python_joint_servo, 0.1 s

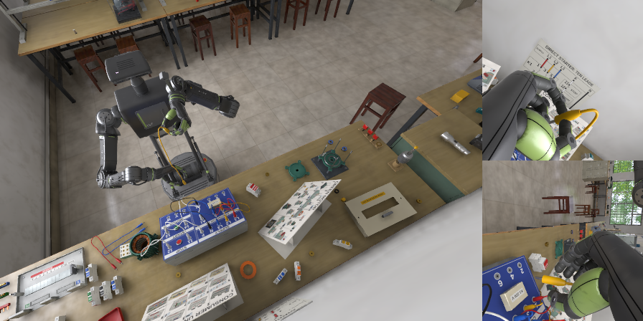R joints 58 25 -38 100 88 -79 -81, 494 -6 1048, 54 41 -74, -59 81 2, 25, tips 15 27 124, 21 67 126, 4 67 126, -12 68 121, -28 70 110. L joints 98 28 -42 110 47 -90 127, 505 48 1399, 54 -81 -24, -83 -56 0, 0, tips 20 -35 107, 22 -56 107, 6 -45 63, -10 -43 56, -22 -42 51. Torso joints 410. Base. Camera 1064 92 2018, -47 19 -86, 44 89 -4
right.servo_j([1.018, 0.429, -0.659, 1.752, 1.537, -1.379, -1.421])
right.gripper.move(0.025)
right.move_thumb(0.015, 0.027, 0.124)
right.move_index(0.021, 0.067, 0.126)
right.move_middle(0.004, 0.067, 0.126)
right.move_ring(-0.012, 0.068, 0.121)
right.move_little(-0.028, 0.070, 0.110)
left.servo_j([1.714, 0.487, -0.740, 1.923, 0.812, -1.578, 2.223])
left.gripper.move(0.000)
left.move_thumb(0.020, -0.035, 0.107)
left.move_index(0.022, -0.056, 0.107)
left.move_middle(0.006, -0.045, 0.063)
left.move_ring(-0.010, -0.043, 0.056)
left.move_little(-0.022, -0.042, 0.051)
torso.move(0.410)
base.move(0.000, 0.000, 0.000)

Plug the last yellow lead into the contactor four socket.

right.servo_j([1.017, 0.414, -0.666, 1.728, 1.529, -1.367, -1.438])
right.move_index(0.021, 0.067, 0.125)
right.move_ring(-0.013, 0.068, 0.122)
left.move_thumb(0.023, -0.046, 0.102)
left.move_index(0.021, -0.045, 0.100)
left.move_ring(-0.010, -0.042, 0.056)
